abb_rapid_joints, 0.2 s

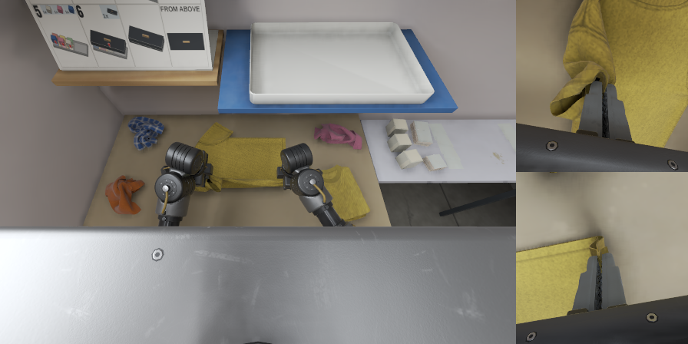R joints 6 2 -31 105 10 -106 -69, 412 -110 819, 7 0 -100, -100 -1 -7, 3. L joints -1 0 -10 120 -11 -106 -73, 417 192 869, 22 0 -97, 97 -4 22, 3. Torso joints 845. Base. Head 0 64. Camera 112 0 1519, 44 0 -90, 0 -100 0
T_ROB_R: MoveAbsJ [5.8,2.1,-31.1,104.9,10.4,-105.7,-69.2], vmax, fine, tool0;
T_ROB_R: g_MoveTo 3.2;
T_ROB_L: MoveAbsJ [-1.4,-0.3,-9.8,120.0,-10.5,-106.2,-72.7], vmax, fine, tool0;
T_ROB_L: g_MoveTo 2.8;
Set_torso [844.9];
Set_base [0.0,0.0,0.0];
Set_head [0.1,63.9];

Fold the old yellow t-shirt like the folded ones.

T_ROB_R: MoveAbsJ [6.8,1.0,-29.8,102.4,10.3,-105.3,-70.6], vmax, fine, tool0;
T_ROB_R: g_MoveTo 0.0;
T_ROB_L: MoveAbsJ [2.4,-2.1,-7.6,113.4,-11.0,-106.3,-80.3], vmax, fine, tool0;
T_ROB_L: g_MoveTo 5.5;
Set_base [0.1,0.0,0.0];
